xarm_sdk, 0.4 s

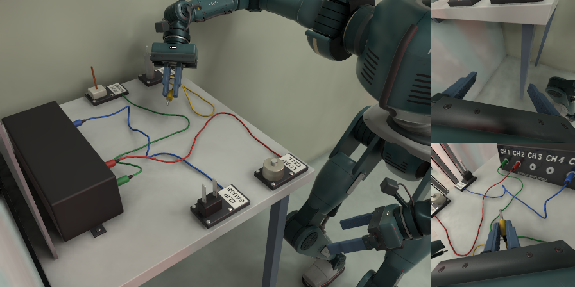R 439 -398 936, 55 53 -65, 69 -72 0, 14. L 349 84 776, 48 -66 -57, -87 -32 -36, 110. Base. Camera 881 334 1452, -49 -61 -63, -78 63 -1
right.set_servo_cartesian([438.6, -398.0, 935.5, -179.8, -49.7, 43.8])
right.set_gripper_position(105)
left.set_servo_cartesian([349.4, 83.8, 775.8, -147.8, -47.3, -94.5])
left.set_gripper_position(850)
base.move(0.0, 0.0, 0.0)

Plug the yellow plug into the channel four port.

right.set_servo_cartesian([494.5, -402.0, 940.5, -180.1, -50.2, 26.1])
right.set_gripper_position(3)
left.set_servo_cartesian([349.4, 83.8, 775.7, -147.8, -47.3, -94.5])
base.move(-0.1, 0.0, 0.0)
